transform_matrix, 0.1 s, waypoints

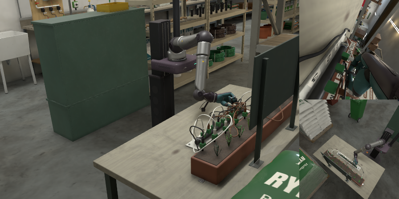R 643 -179 77, 96 -2 -29, 3 100 3, 0, tips 14 36 106, 18 57 109, 7 46 63, -10 43 56, -22 42 51. Base. Camera 1423 -1751 845, -64 67 -38, 74 67 -6
matrix: -0.286 0.029 0.958 0.643 0.034 0.999 -0.020 -0.179 -0.958 0.027 -0.286 0.077; gripper: 0.000; thumb: 0.014 0.036 0.106; index: 0.018 0.057 0.109; middle: 0.007 0.046 0.063; ring: -0.010 0.043 0.056; little: -0.022 0.042 0.051
base: 0.000 0.000 0.000

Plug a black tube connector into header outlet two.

matrix: -0.288 0.030 0.957 0.642 0.033 0.999 -0.021 -0.180 -0.957 0.025 -0.289 0.073; thumb: 0.020 0.055 0.095; index: 0.022 0.038 0.096; ring: -0.010 0.044 0.055
